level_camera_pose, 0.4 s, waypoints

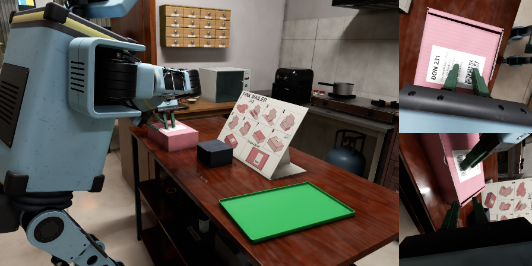R -178 350 1185, 65 62 43, 53 -78 33, 30. L -138 387 1294, 22 93 -31, -84 2 -54, 28. Base. Camera 481, 1 31 95, 100 -2 0
R455588546565562543553422533030 L465597574522593469416502446028 B500500500

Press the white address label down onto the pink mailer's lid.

R456587546 L465595574520593468416500446028
